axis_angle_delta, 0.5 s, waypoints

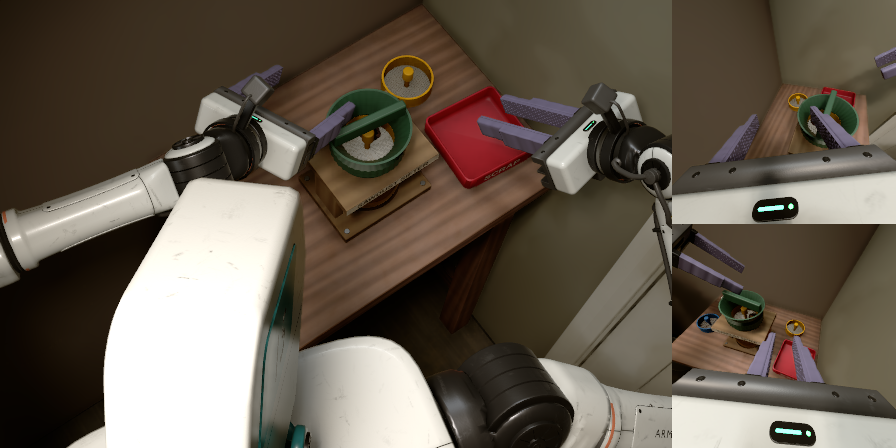R 407 -430 1023, 74 32 -59, 40 -92 0, 33. L 527 -221 1013, 50 -65 -56, -79 -61 0, 96. Base. Camera -73 -21 2045, 37 -15 -92, -36 -93 0

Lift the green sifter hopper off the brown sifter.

right position: 0.0 0.0 0.0
left position: -4.0 -4.1 0.0; rotation: -0.03 -0.03 -1.00 6.4
base: 0.0 0.0 0.0
